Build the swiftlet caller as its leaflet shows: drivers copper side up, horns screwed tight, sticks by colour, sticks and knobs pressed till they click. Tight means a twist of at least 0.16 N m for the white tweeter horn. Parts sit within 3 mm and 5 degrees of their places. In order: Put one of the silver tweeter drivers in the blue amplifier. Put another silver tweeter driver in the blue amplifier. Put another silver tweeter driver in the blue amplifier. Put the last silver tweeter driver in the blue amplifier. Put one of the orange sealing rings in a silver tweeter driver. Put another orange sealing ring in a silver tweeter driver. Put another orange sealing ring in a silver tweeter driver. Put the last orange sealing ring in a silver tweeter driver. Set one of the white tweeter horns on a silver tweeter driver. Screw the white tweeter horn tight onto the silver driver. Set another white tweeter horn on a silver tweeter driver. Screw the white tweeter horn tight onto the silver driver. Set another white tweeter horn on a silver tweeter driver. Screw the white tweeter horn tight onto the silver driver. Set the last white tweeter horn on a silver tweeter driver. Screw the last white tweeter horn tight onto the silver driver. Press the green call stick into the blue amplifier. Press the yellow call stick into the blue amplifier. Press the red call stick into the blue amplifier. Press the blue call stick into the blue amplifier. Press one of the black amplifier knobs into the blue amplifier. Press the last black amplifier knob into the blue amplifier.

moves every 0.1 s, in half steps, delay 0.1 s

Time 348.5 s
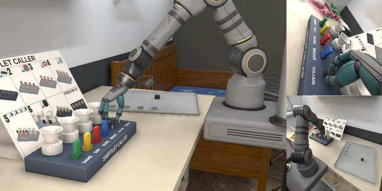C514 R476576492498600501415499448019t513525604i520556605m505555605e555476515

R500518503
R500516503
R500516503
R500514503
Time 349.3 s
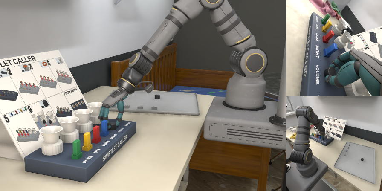C514 R476580492498600501415499448018t513525604i520556605m505555605e552478516

R500494503
hold
R500494503
hold
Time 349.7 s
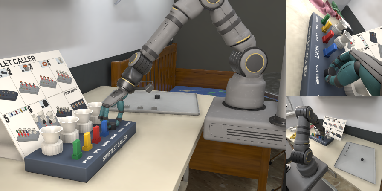C514 R476580492498600501415499448018t513525604i520556605m505555605e553477516

hold
hold
R500498503t501511497i499494499m500494498
R500500503t500501500i500499500m500499500
Rt500499500i500501500m500501500
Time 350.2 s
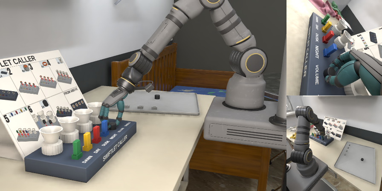C514 R476579492498600501415499448019t513524604i520557605m506556605e553477516

Rt500499500i500501500m500502500
Rt500498500i500502500m500502500
R500494503t500498500i500503500m500503500
R501470507t500491500i499508500m500508500
R505446520t500492500m500506500
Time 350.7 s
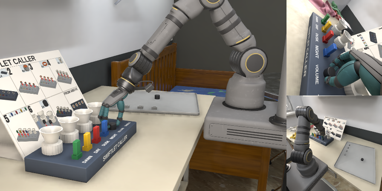C514 R476579492498600501415499448025t513522605i520559606m506558606e553477516

R518436557i500503500
R531444603499500499500
R541464637
R546482654499500496500
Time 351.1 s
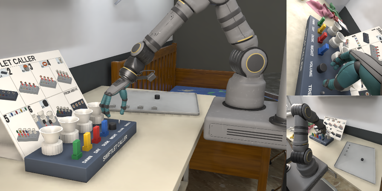C514 R479570500498600501415499448038t513514605i520565606m506564606e560473517

R547494659
R549502660
R549504660
R549506660499500499500e490508536
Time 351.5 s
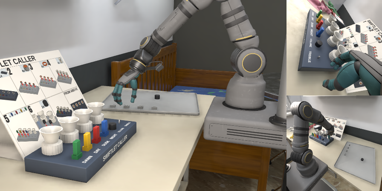C514 R487568525499600501415499447038t513514605i520565606m506564606e565470524

R547506659
R547508659
R546506660
R547506659
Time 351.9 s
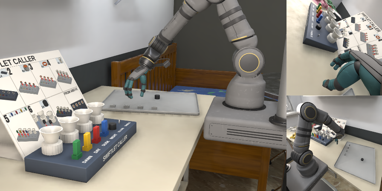C514 R495569551499600500415499447038t513514605i520565606m506564606e563472531

R547506659
R547506659
R547506659
R547506659
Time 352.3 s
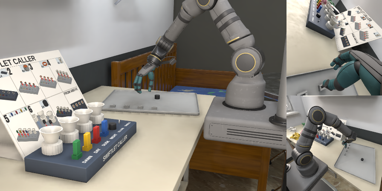C514 R503570578499600500415499447038t513514605i520565606m506564606e559477542

R547510659
R549514657e487580592
R546524651
R542534639501500499500
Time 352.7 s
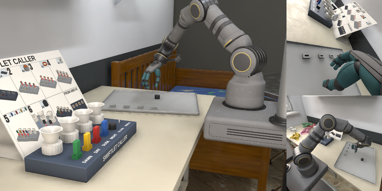C514 R512572604500600500415500447038t513514605i520565606m506564606e556488557

R532546607
R522550570
R512538536
R504520516
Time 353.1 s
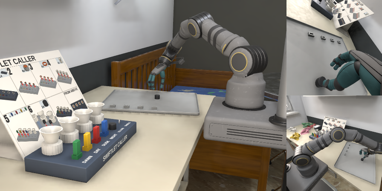C514 R518578624501600499415500447038t513514605i520565606m506564606e557504570

hold
hold
hold
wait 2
R499500499
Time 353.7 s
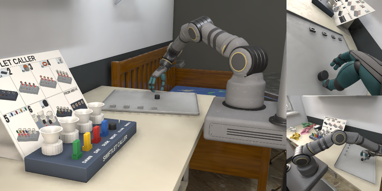C514 R519581626500600500415500447038t513514605i520565606m506564606e558506572

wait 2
R500510497
R500522497
R500532497
R500534500t500505500i500496500m500497500
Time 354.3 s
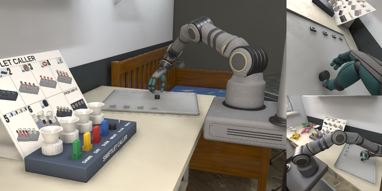C514 R519583626500600500415500447038t513514605i520565606m506564606e558507572

R500530500t500507500i500494500m500494500
R500522500i500494500
Rt500505500i500494500m500494500
R500506500t500505500i500494500m500494500
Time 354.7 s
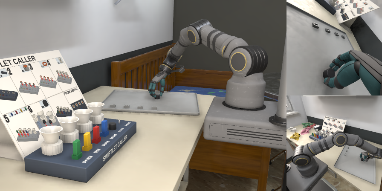C514 R519588626500600500415500447026t513520605i520559606m506559606e558509573

Rt500505500i500494500m500494500
Rt500501500i500497500m500499500
Rt500509498i499496499m500496498
R499496499t501517494i498492497m499493496
R496476487t502523492i498489496m499490495
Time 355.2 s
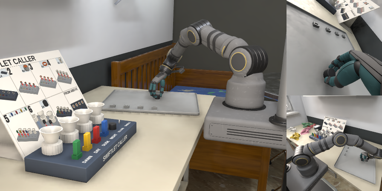C514 R519588626500600500415500447020t513522605i520555606m506555606e558510573

R490454471t502521492
R479440434t502522492i498488496m500489496
R469438397e483402423
R459448366e486396406
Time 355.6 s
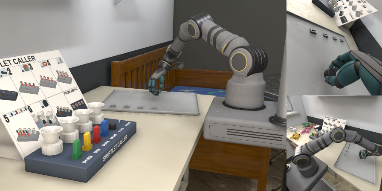C514 R517582619500600501415500447018t513524604i520554605m505555605e557503569

R457458351e493404402
R454468346e504416405
R455474344e513428408
R454478343
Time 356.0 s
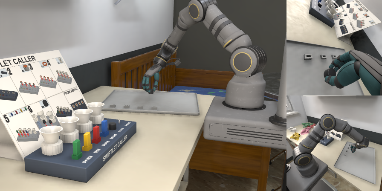C514 R509575595500600501415500448018t513524604i520554605m505555605e555486553

R454478343
R453478344
R454478346
R454480346
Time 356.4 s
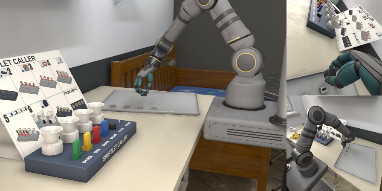C514 R501571569500600501415501447018t513524604i520554605m505555605e559476539

R455480347
R455478347
R455478347
R454480346
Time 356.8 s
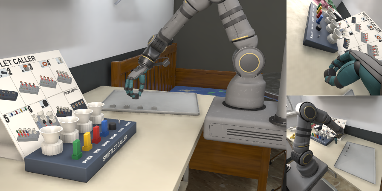C514 R493568544500600501415501447018t513524604i520554605m505555605e564471530

R454486346
R454494351
R458506361
R468526393
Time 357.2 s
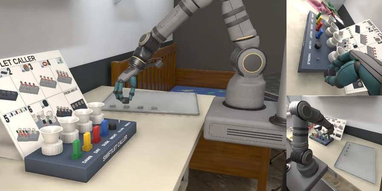C514 R485566518501600501415501447018t513524604i520554605m505555605e566470523

R478536424e467516476
R488532461
hold
hold
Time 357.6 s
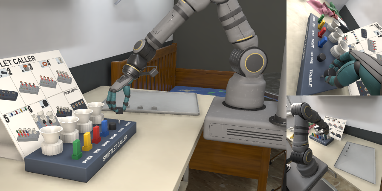C514 R481571506501600500415501447018t513524604i520554605m505555605e561472519

hold
hold
hold
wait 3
R500508503499500501500
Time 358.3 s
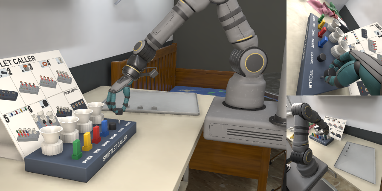C514 R481571506500600500415500447018t513524604i520554605m505555605e560473519

R501516504497500503500
R501524504
R501524504
R501522501
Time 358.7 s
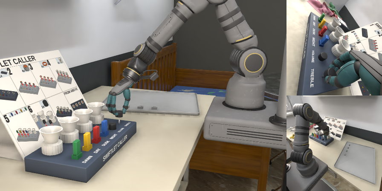C514 R481574506499600499415499447018t513524604i520554605m505555605e559473520

R500518503
R499516501
R499516501
R500518500
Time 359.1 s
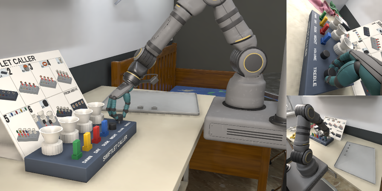C514 R481577506499600499415499447018t513523604i520554605m505555605e557474520

R499518501
R499514501
R499512501
hold
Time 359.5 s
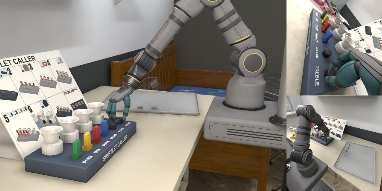C514 R481580506499600499415499447018t513524604i520554605m505554605e555476521

hold
R500500503
R500494503
Rt501521493m500490497
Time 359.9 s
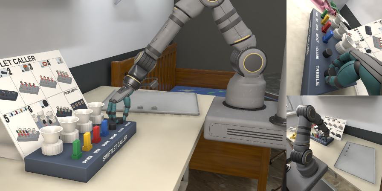C514 R481580506499600499415499447018t513523604i520554605m505554605e555476521

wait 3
R499498501t500511497i499494498m500495498
R499500501t500501500i500499500m500499500
Rt500499500i500501500m500501500
Rt500499500i500502500m500502500
Rt500499500i500502500m500503500
R501494501t500498500i500503500m500503500
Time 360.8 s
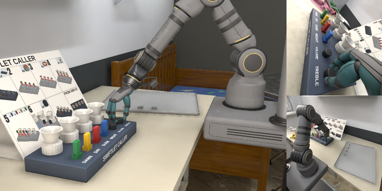C514 R481580506499600499415499447023t513521605i520556606m506556606e555475521

R501476501t500492500i500508500m500508500
R507454502
R524428505t500495500m500505499
R544408508
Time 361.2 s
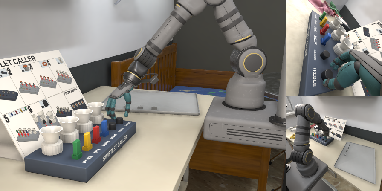C514 R481575506499600499415499447037t513514605i520564606m506564606e557474520

R563396512
R575394512500500497500
R579402514
R577414512
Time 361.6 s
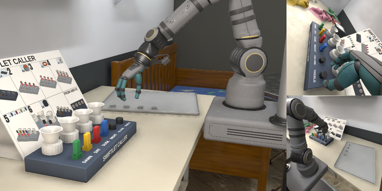C514 R491558507499600499415498447039t513513605i520565606m506565605e574467520

R566444512
R551472510503500497500
R529494508
R514500503
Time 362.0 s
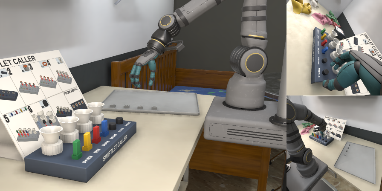C514 R502549509499600500415499447039t513513605i520565606m506565605e591465522

hold
hold
hold
hold
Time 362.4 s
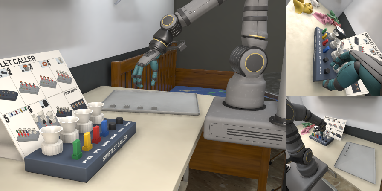C514 R503549509500600500415500447039t513513605i520565606m506565605e592465522

hold
hold
hold
hold
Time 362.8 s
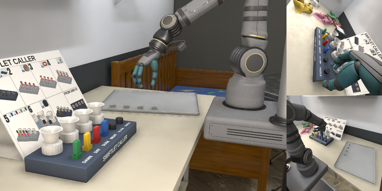C514 R503549509500600500415500447039t513513605i520565606m506565605e592465522

hold
